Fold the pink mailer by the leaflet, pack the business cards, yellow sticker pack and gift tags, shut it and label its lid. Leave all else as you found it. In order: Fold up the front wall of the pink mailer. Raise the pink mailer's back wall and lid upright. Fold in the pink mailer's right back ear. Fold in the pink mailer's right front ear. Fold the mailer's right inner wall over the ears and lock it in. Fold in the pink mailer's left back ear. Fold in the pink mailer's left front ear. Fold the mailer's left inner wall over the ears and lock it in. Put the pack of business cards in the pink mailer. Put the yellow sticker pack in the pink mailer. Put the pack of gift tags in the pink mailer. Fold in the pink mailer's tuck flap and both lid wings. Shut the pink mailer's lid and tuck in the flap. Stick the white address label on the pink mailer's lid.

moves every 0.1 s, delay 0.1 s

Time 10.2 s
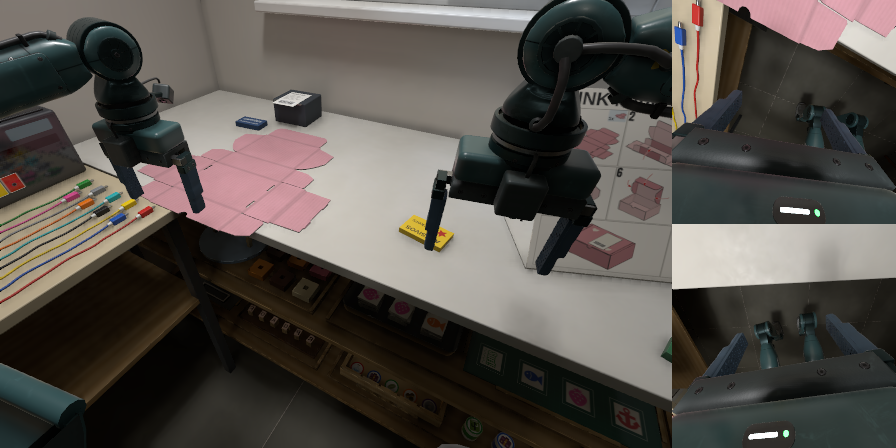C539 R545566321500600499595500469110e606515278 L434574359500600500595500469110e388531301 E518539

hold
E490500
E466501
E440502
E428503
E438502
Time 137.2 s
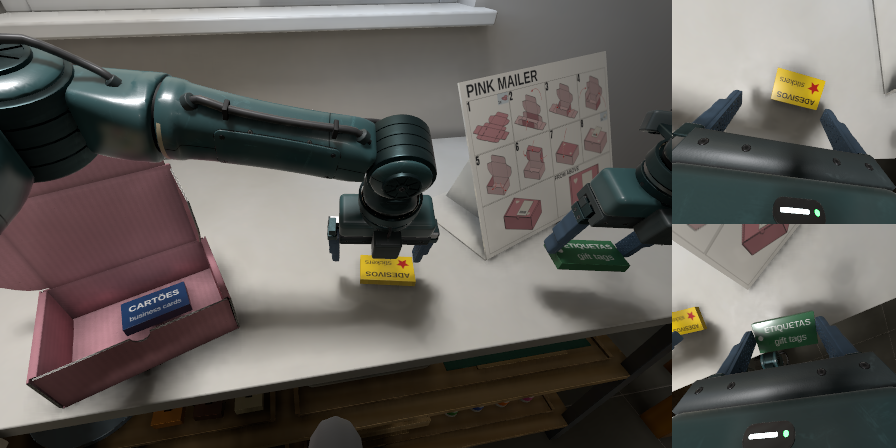C540 R587576333501596528600500495084e634538262 L519587341501594534600500497110e445522313 E500540

hold
L499500501500500500500
L499500501
hold
L500502501
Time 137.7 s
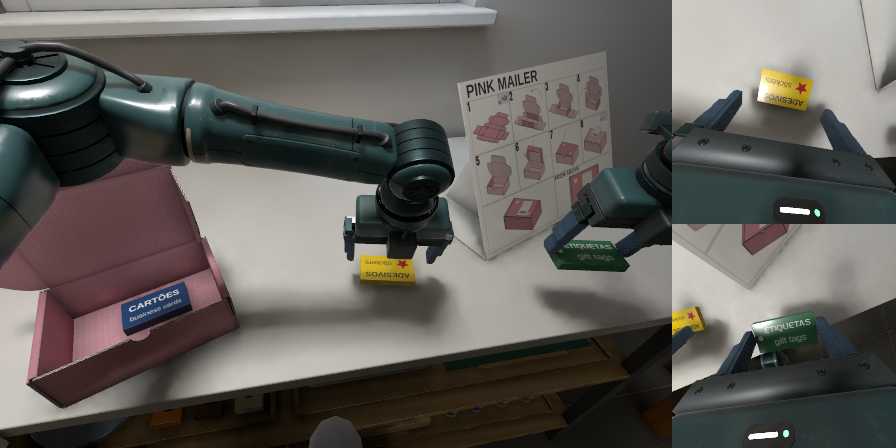C540 R587576333501596528600500495084e634538262 L523589342502594534600500495110e448522313 E500540

L500510507
L501519514
L502524516
L502525514500500500475
L501521509
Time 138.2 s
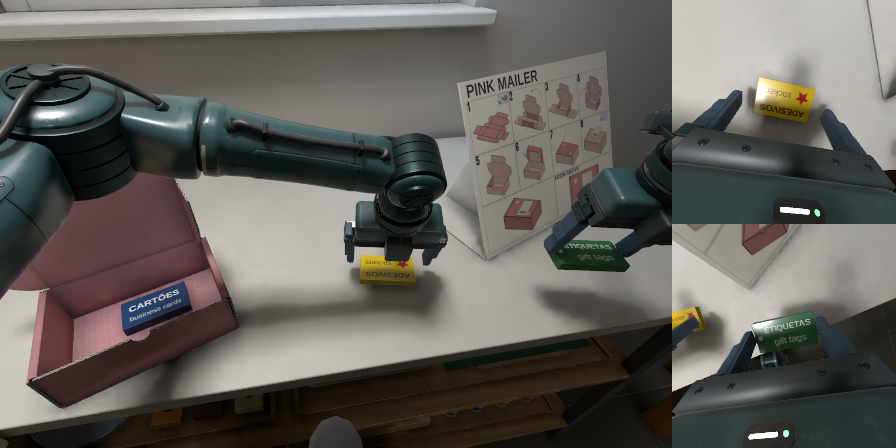C540 R587576333501596528600500495084e634538262 L523595347502594534600500495110e450527314 E500540

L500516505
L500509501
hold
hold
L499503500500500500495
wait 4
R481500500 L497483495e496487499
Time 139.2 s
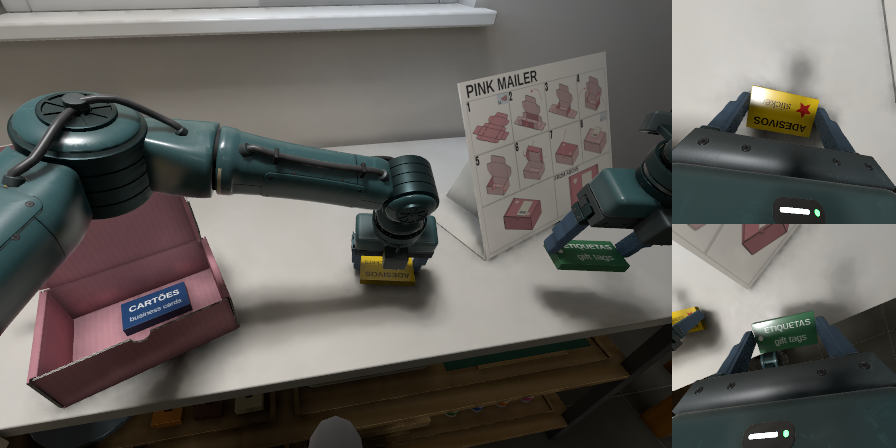C540 R587576333501596528600500495084e634538262 L523601350502594534600500495089e451531315 E500540

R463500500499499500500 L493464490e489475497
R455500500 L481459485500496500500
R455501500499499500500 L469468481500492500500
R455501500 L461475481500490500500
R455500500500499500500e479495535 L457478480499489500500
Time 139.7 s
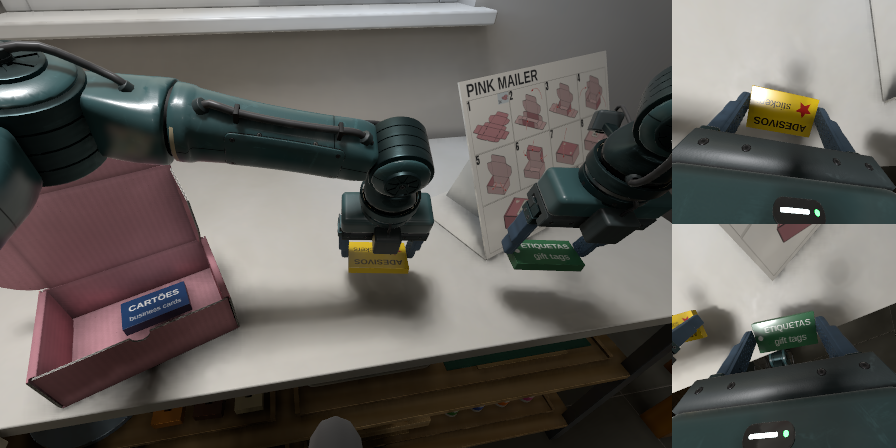C540 R570576333501596527600500496084e629537275 L516587344500594535600500500090e443521313 E500540

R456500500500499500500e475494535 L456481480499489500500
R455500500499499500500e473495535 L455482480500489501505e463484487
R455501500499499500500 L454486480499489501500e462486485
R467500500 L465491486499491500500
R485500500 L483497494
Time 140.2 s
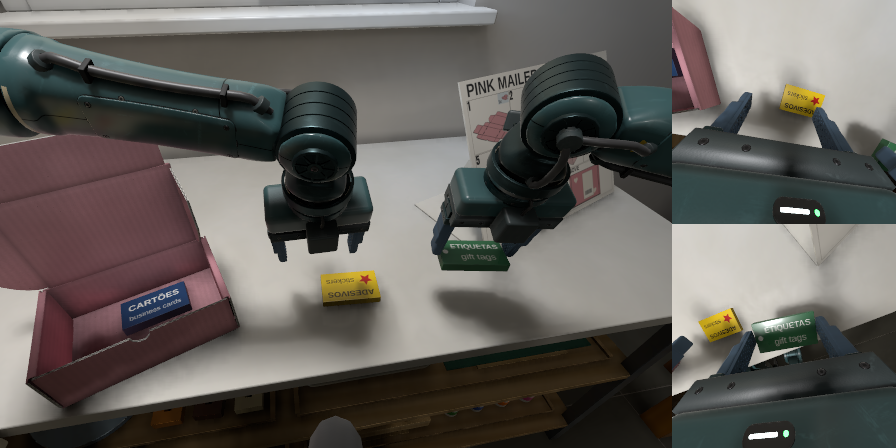C540 R545576333501597526600500497084e615535294 L493577333494594534598500519085e422513307 E500540

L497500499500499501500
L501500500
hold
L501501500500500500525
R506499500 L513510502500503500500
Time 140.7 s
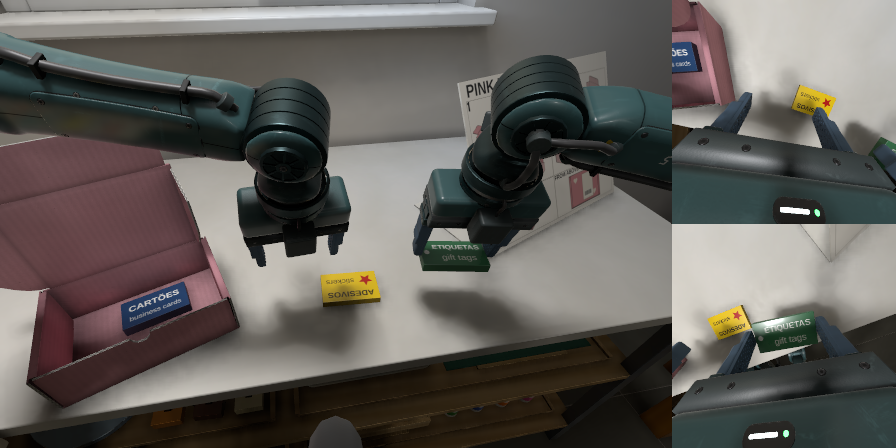C540 R542576333501597526600500497084e612535297 L489577331492594533597500523085e419513306 E500540

R513499500 L526521505500505500500
R518499500 L534527507500506500500
R518498499 L534527507500506500500
R517498499 L529522505500506500500
R517498499 L522516503500505500500
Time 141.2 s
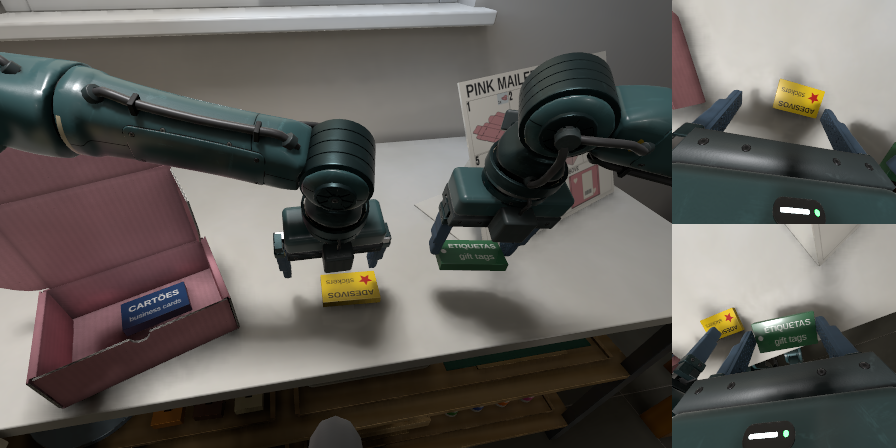C540 R548576333501597526600500497084e617535292 L501587334495594534599500515110e431519311 E500540

R511499500 L512508502
R504499500
hold
L499500500
L500502501
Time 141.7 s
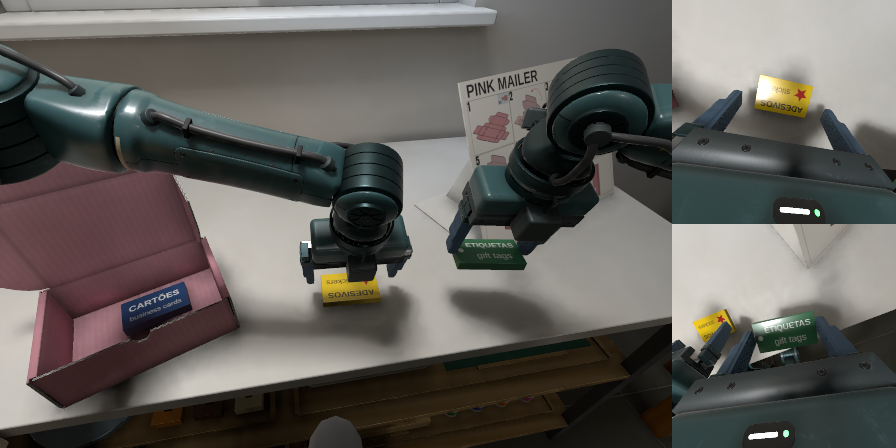C540 R553575333501597526600500497084e620535288 L507591335496594534599500511110e436522313 E500540

L500513506e502504501
L499525512500499500474e505512503
L499527511e503513503
L500521506
L500511502
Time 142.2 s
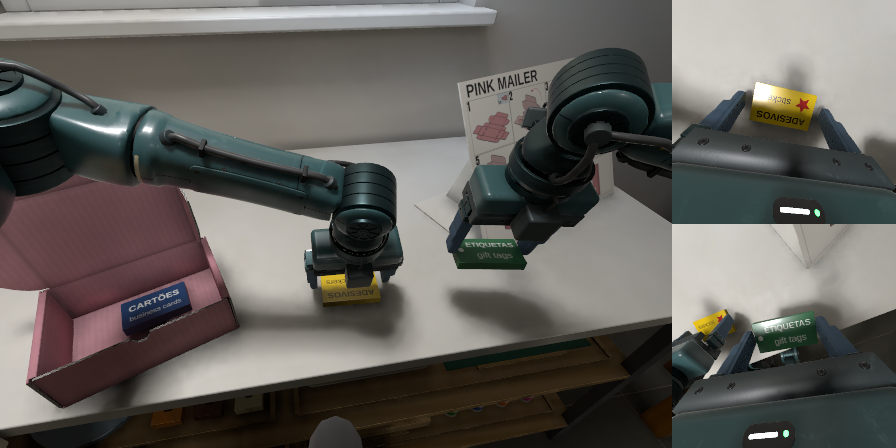C540 R553575333501597526600500497084e620535288 L507599339496594534599500512097e438525314 E500540

L500505500
hold
L500505500500500500494
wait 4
L498486497
L495467493
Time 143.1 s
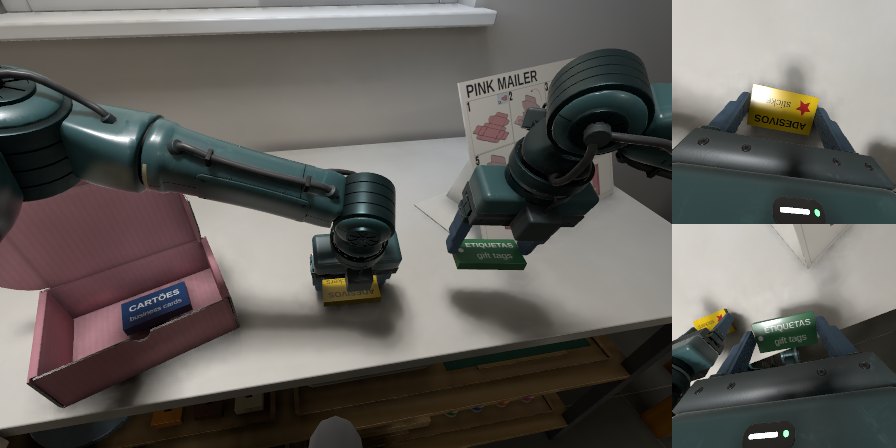C540 R553575333501597526600500497084e620535289 L507601340496594534599500512089e438526314 E500540

L486456490500497500500
R497500500 L477460488499494500500
R483501500 L468467487499493500500e471478488
R468501500 L463472486500492500500e466479485
R460501500500499500500 L459476486500491500500
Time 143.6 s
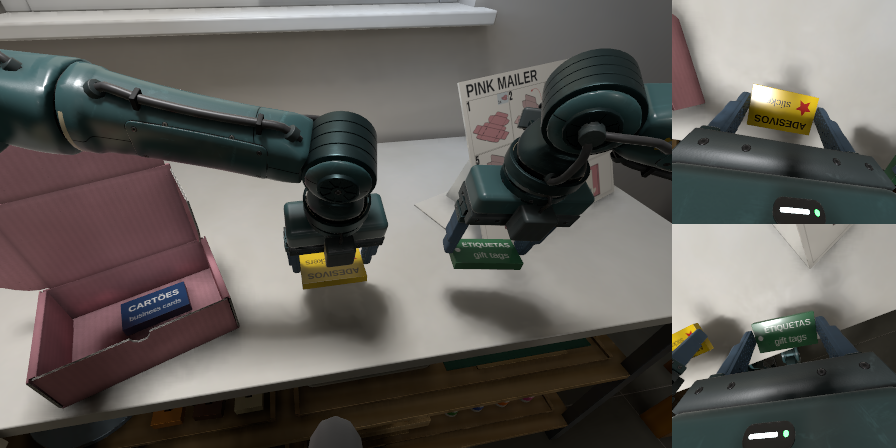C540 R550575333501597526600500497084e618535291 L498583334494594533598500518089e428516310 E500540

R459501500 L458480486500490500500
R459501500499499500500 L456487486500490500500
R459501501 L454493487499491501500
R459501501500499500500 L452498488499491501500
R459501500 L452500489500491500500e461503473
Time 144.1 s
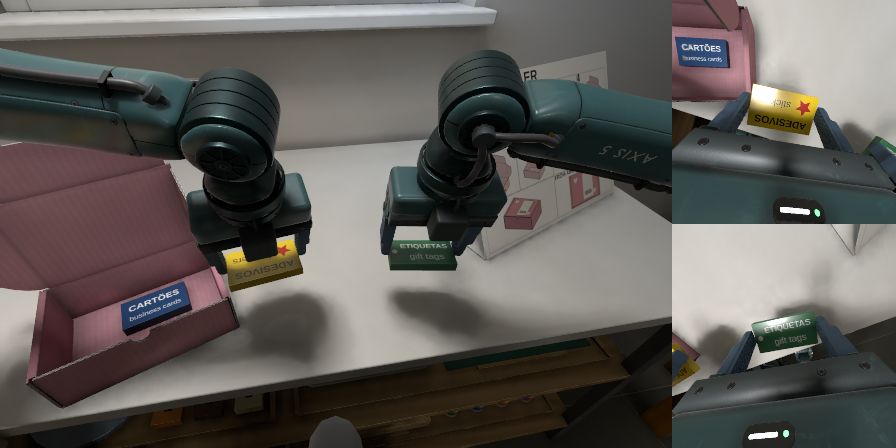C540 R531576333501597525600500498084e601534305 L478574327489594533594499533089e408512300 E500540

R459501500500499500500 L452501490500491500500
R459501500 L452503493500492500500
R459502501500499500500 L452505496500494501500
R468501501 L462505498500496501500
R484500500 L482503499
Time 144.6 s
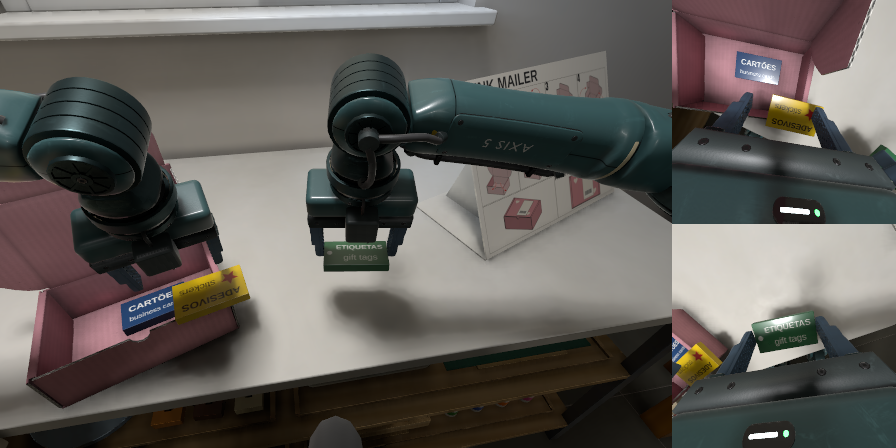C540 R507576333501597525600499500084e580533314 L450575322484594530588499547083e387517284 E500540

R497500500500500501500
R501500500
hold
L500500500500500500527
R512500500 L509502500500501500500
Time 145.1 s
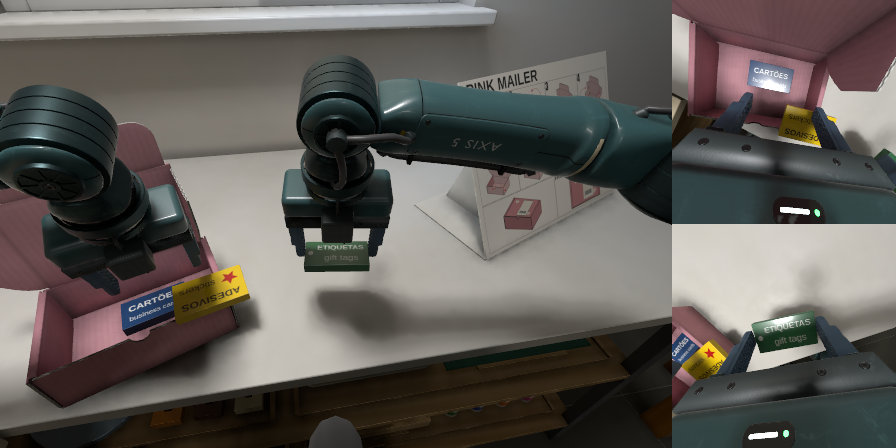C540 R502577333500597525600500500084e577533315 L446576322483594530587500549083e384519280 E500540

R525500500 L520504501500502500500
R523500500 L527504502500503500500
R510500499 L528504502500503500500
L523504501
L517503501500501500500
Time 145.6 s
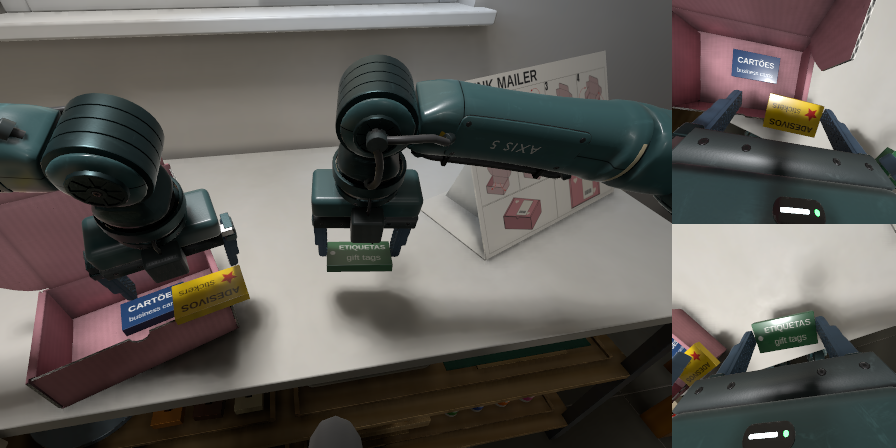C540 R510576333500597525600500500084e584533313 L455577322484594531589500546110e391517289 E500540

L510502501500501500500
hold
hold
hold
L500510500
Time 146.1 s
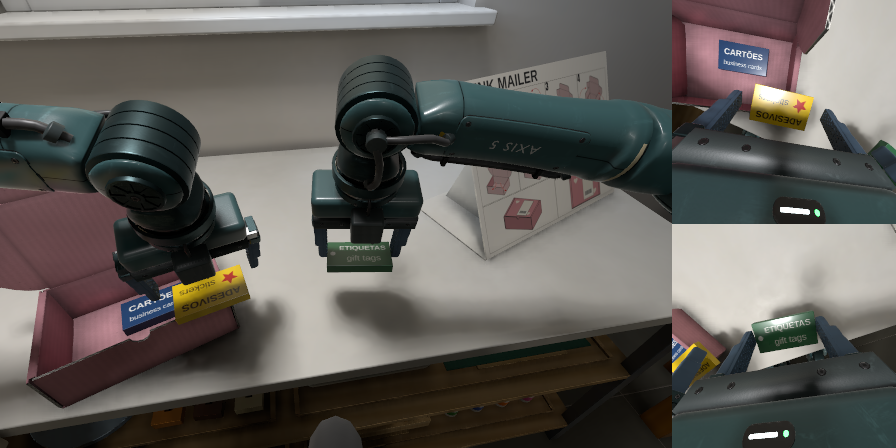C540 R510576333500597525600500500084e584533313 L460578323484594531590500545110e395517293 E500540

L499519500e501506503
L499520500
L500513501500501500500
L500507500
hold
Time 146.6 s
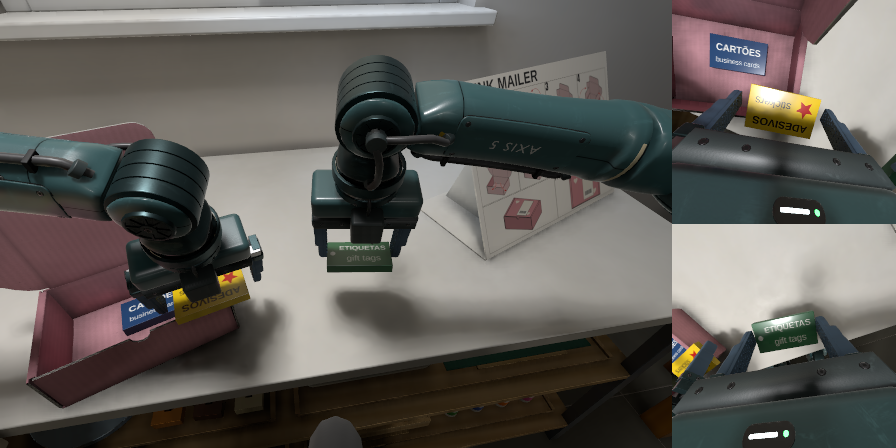C540 R510576333500597525600500500084e584533313 L460585323485594531590500544110e396519294 E500540

hold
L500500500500500500491
hold
hold
hold
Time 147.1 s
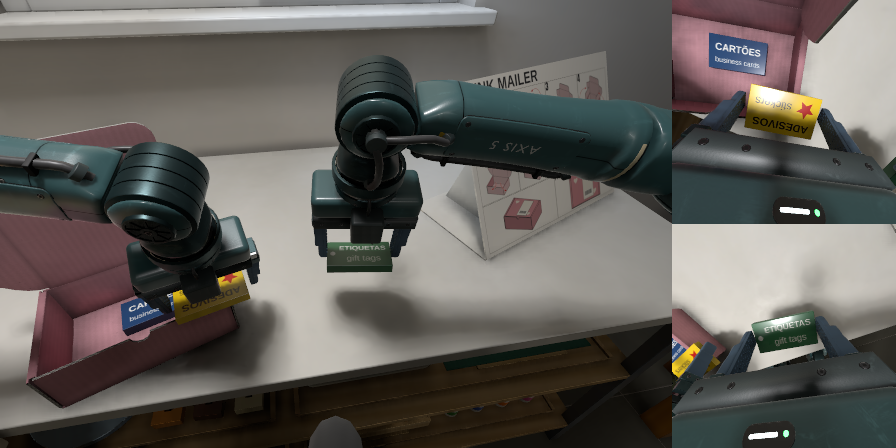C540 R510577333500597525600500500084e584533313 L460586323485594531590500544101e396520294 E500540

L500500500500500500483
hold
hold
hold
hold
L500500500500500500493
L500500500500500500504
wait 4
L495487499500499499500
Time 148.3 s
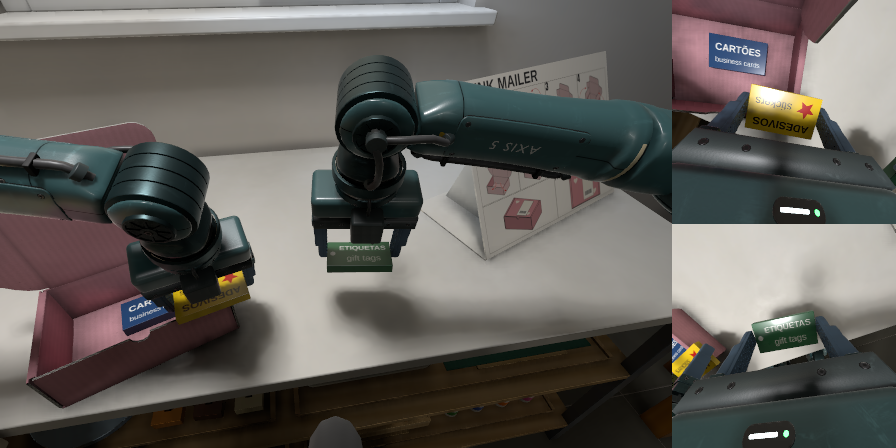C540 R510577333500597525600500500084e584533313 L460586323485594531590500544089e396520294 E500540

L488476497500498499500
L477480493500496500500
L468494491500495501500
L463505496500495501500
R498500500 L465511504500496500500e477512474
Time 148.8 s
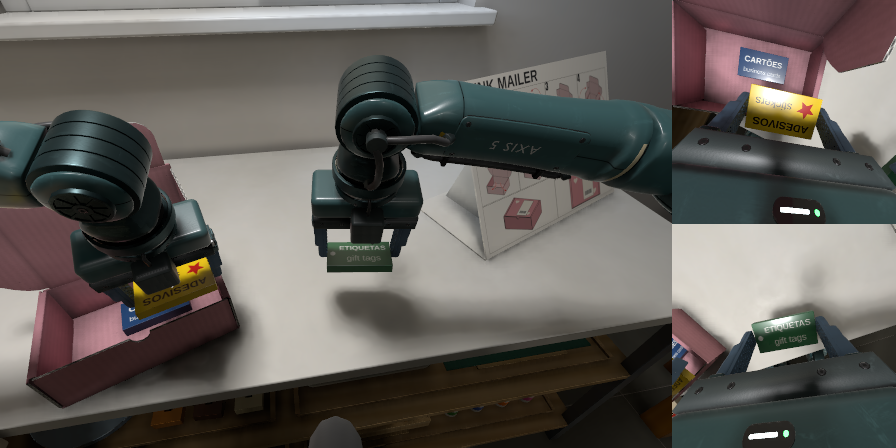C540 R510577333500597525600500500084e584533313 L449579320483594530587500549089e388519285 E500540

R489500500 L469517512
R479500501 L474521516
R474500501 L480528515
R474500500500499500500 L486531513
R479500500 L493528508
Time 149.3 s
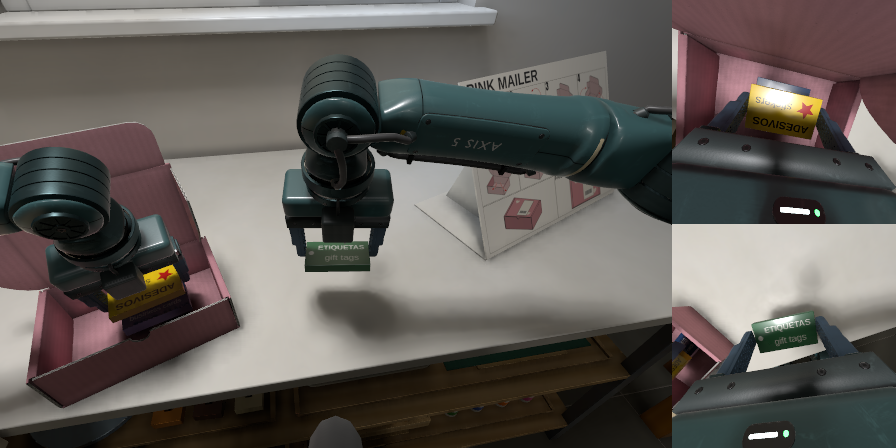C540 R501577333500597524600500500084e577533315 L435591326483594529586500551089e379527276 E500540

R485500500 L497521504
R492500500 L499511502
L500503501500500500518
hold
hold
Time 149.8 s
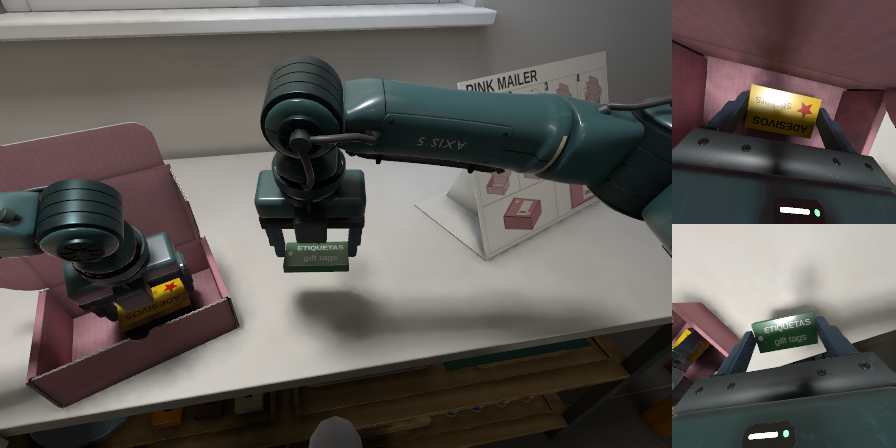C540 R496577333500597525600500501084e570532316 L434598328482594529586500551096e379530277 E500540

L500501500
R500499500
hold
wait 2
L500480499e499491496
L501460496e499483493
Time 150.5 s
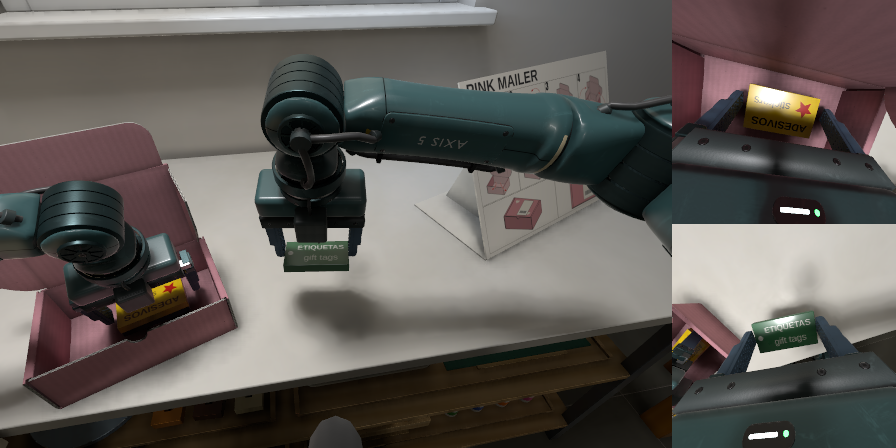C540 R496576333500597525600500501084e570532316 L434598328483594529586500551107e379530277 E500540

L505453489
L507458482
L507468482
L506478485
L503489491
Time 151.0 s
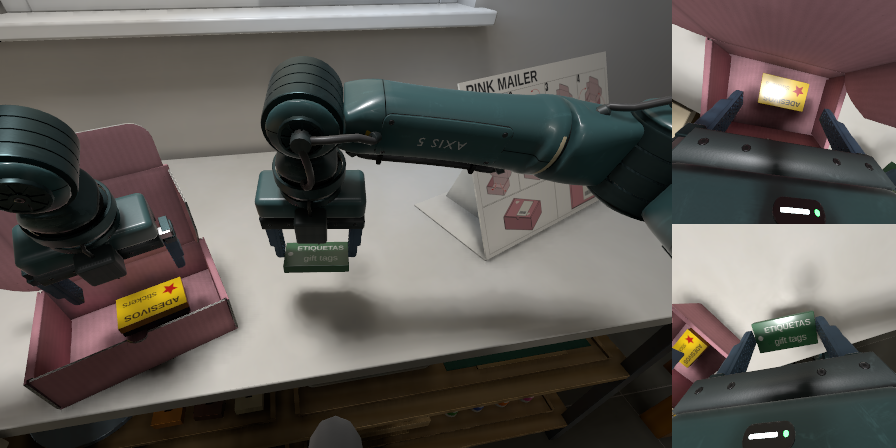C540 R496577333500597525600500501084e570532316 L436578322483594530586500551107e378523273 E500540

hold
hold
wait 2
B500500501
B500500508
B500500521
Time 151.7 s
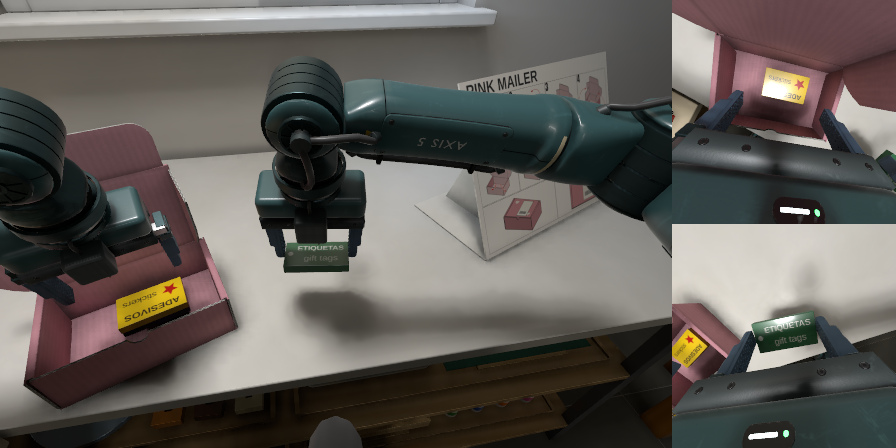C540 R496577333500597525600500501084e570532316 L437575320483594529586500551107e378522272 E500540

B500500536
B500500550
B500500561
B500500569
B500500573
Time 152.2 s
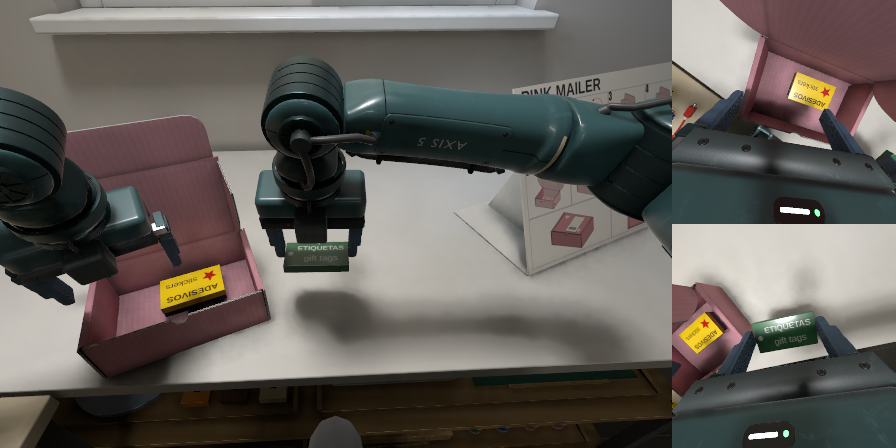C540 R496577333500597524600500501084e570532316 L437575320483594529586500551107e378522272 E500540

B500500574
B500500572
B500500566
B500500557
B500500546
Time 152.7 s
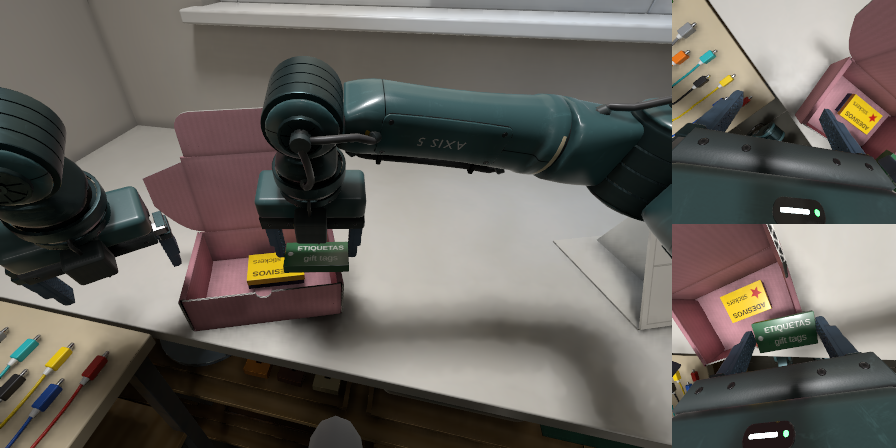C540 R496577333500597524600500501084e570532316 L437575320483594529586500551107e378522272 E500540

B500500532
B500500516
hold
hold
hold
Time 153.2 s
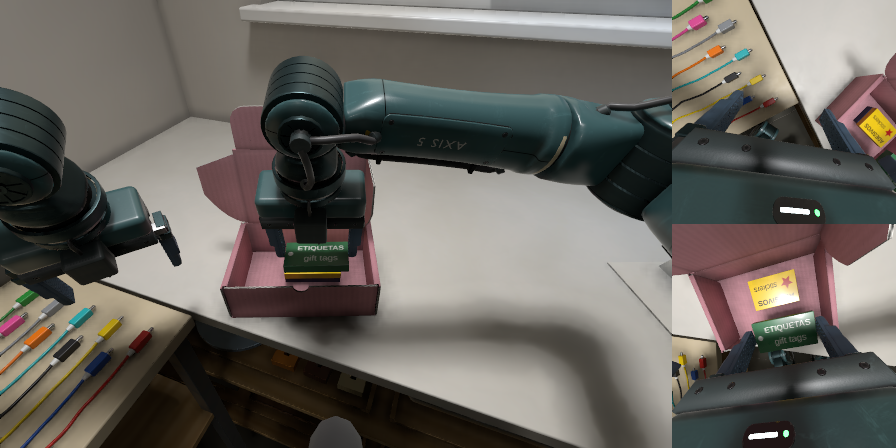C540 R496577333500597525600500501084e570532316 L437575320483594529586500551107e378522272 E500540

hold
R498507512 L503495506497497494460
R496514524500499500500 L507489511494493488460
R495518530 L509486514492492485460
R495519529500499501500 L509487514492492486460
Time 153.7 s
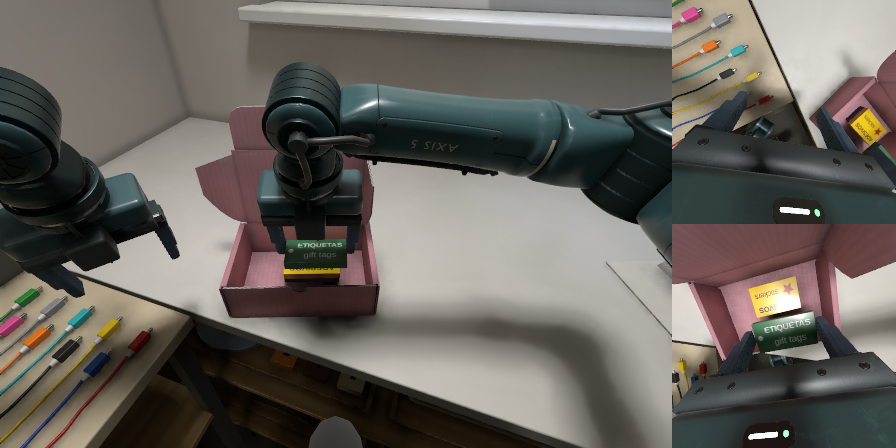C540 R495579336500597524600500501084e569534316 L438574321487596526584497554097e378522272 E500540

R496523524 L508487514492492486460
R498526518 L508487514492492486462
R499523511501499500500 L508486513492492485500
R499518506 L508487513492491485500
R499510502 L508487514493491486500
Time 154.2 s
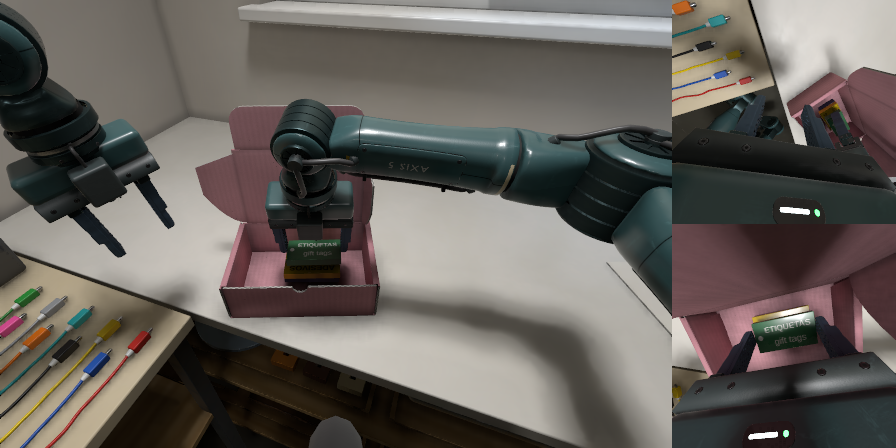C540 R494592349499597524600500503084e567540316 L443566329513599510571484568047e379522275 E500540

R500504500500500500518 L509487514493492486500
L509487514492492486500
L507488513492492487500
L505492508496495491500
R500499500
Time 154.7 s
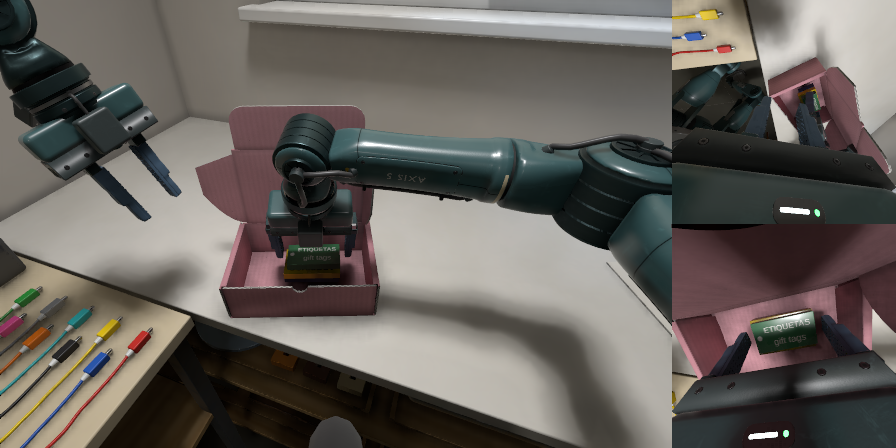C540 R493595349499597524600500503102e566541316 L447559336537593500555478581036e381523278 E500540

hold
hold
hold
hold
R500478495 L502497503498498497500
R501457490500500500460 L504494506496496494500e502497502
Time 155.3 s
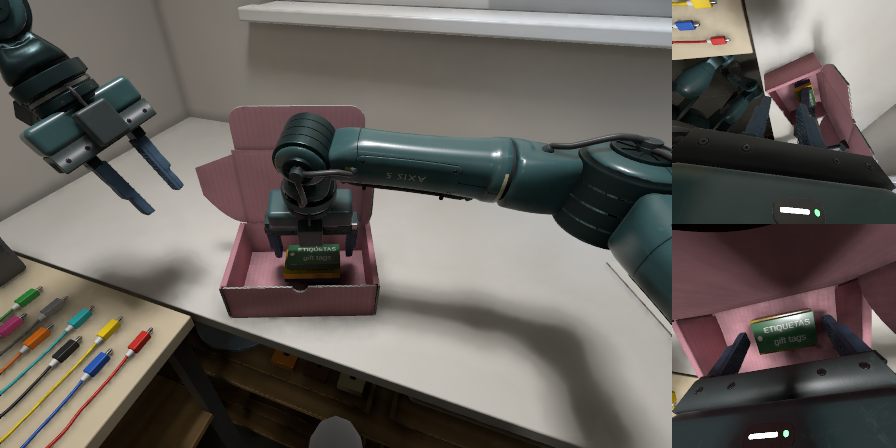C540 R493594349499597524600500503102e566541316 L448558337540592500552477582036e381523278 E500540

R503452482499501501460 L504493508495495492500
R507462477497504502460 L504493508495496492500
R511473481493507505460 L505493508495496492500
R513482487490510508467 L505492508496495492500
R516487490489512510500 L505492508496495492500
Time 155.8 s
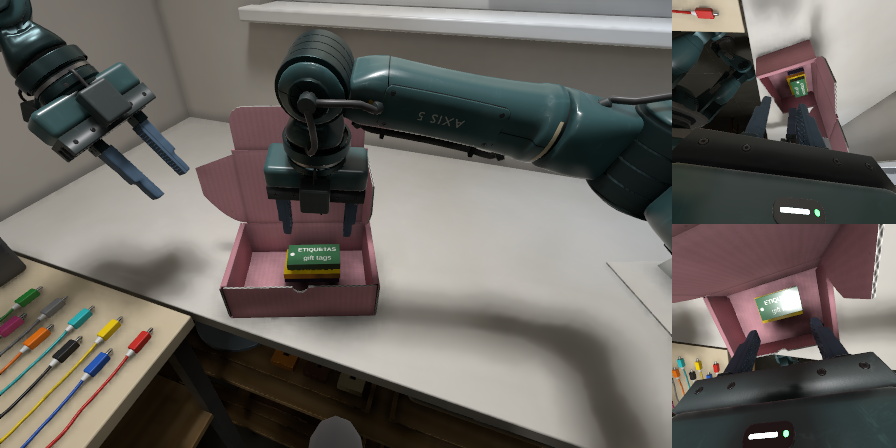C540 R497574340495598518600506496066e571532316 L450554341553585496542478588036e382523280 E500540

R516488491489513510500 L505493507496495492500
R517489491489513510500 L505493508496495492500
R517489491489513510500 L505493508496495492500
R517488491489513510500 L505493508495496492500
R516488490489512510500 L505493507495496492500
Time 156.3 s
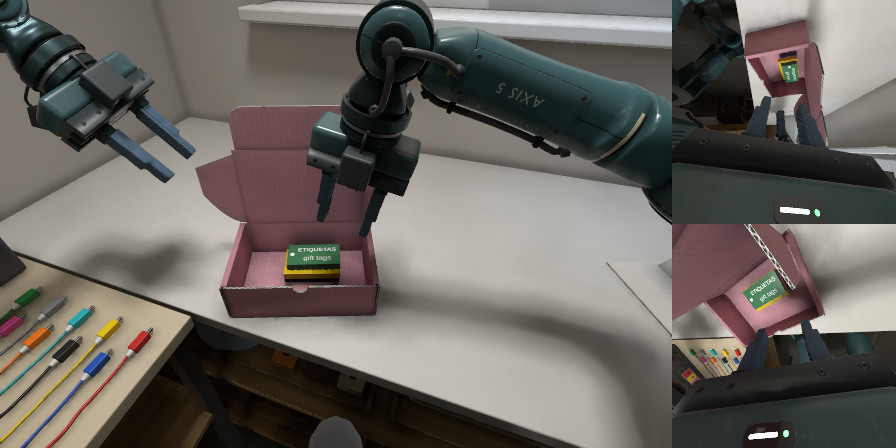C540 R505568336481598503594519473047e584535313 L453551345564576496532479592036e383525282 E500540

R516488491489512510500 L504493508496496492500
R517488491490512510500 L504493508496495492500
R517489492490512510500 L505493508495495492500
R517489494489512510500 L505493508495495492500
R518490498489512510500 L505492508496495492500
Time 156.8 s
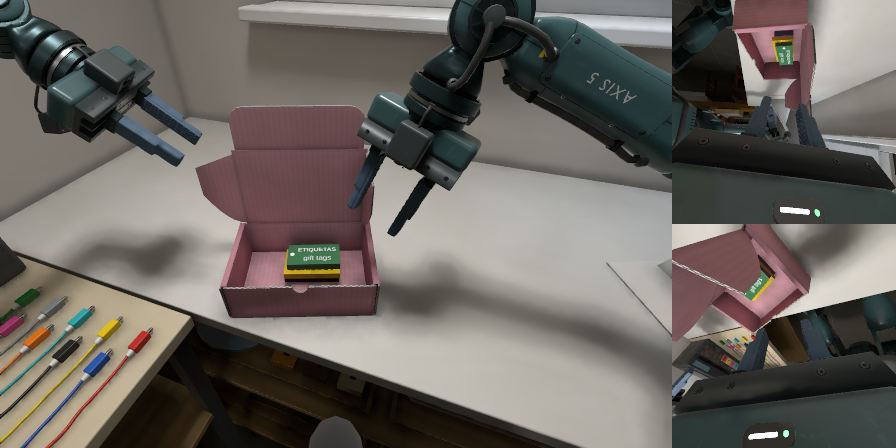C540 R514562331463592492581528448047e597539307 L455547349575566495521483596036e384527284 E500540

R519491501489513511500 L505493507496495492500
R519493503489513510500 L505493507496496492500
R519495506489512510500 L505493508496496492500
R515497510489512510500 L505493508495495492500e502509505
R512499513489512510500 L505493508495495492500e502511505
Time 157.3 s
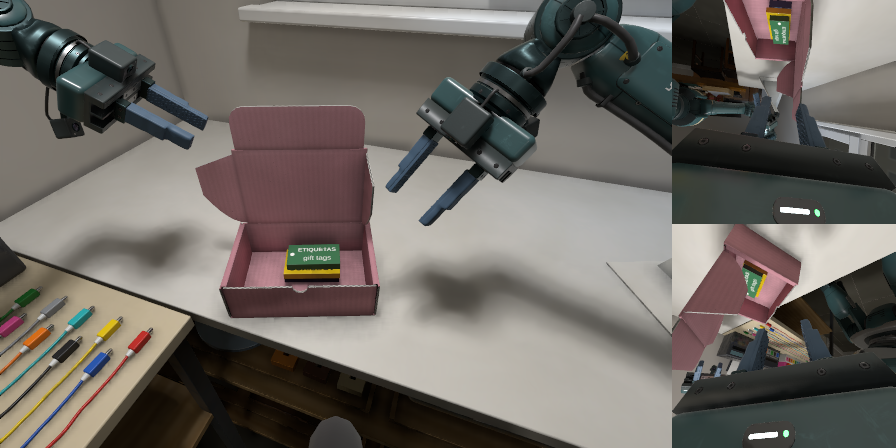C540 R524557332444581485561528426047e609544299 L457543353584554497511488599036e385529286 E500540

R508502516490512510500 L504493508496495492500e501513503
R505504519490513510500 L504493508496495492500e502513505
R502505521489513510500 L505492507495495492500e502513504
R501506522489512511500 L505493507496496493500e502513503
R500507522490512510500 L504494506497497494500e502511503
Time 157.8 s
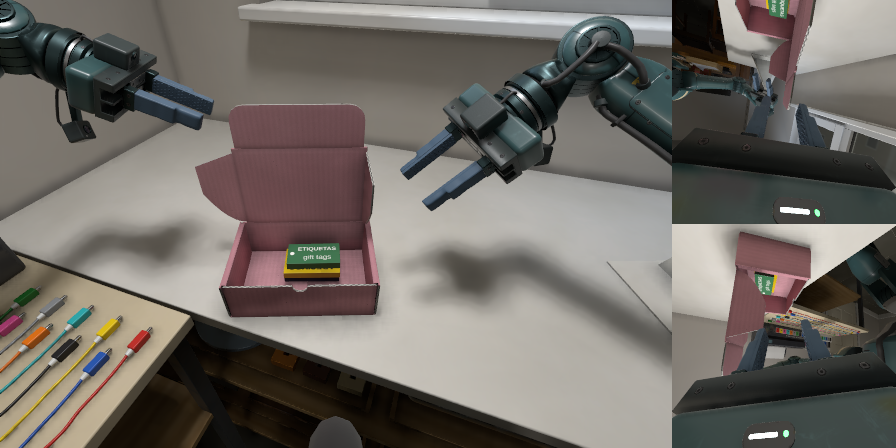C540 R528558342425564486534520408047e613549295 L460538357592539501500497600036e386534288 E500540

R501505522490513510500 L502496505498497495500e501507502
R501506522490513510500 L501498503e500505501
R500507522490512510500 Le500502499
R494507521491511509500
R487509518492510508500 L500501499499500500500
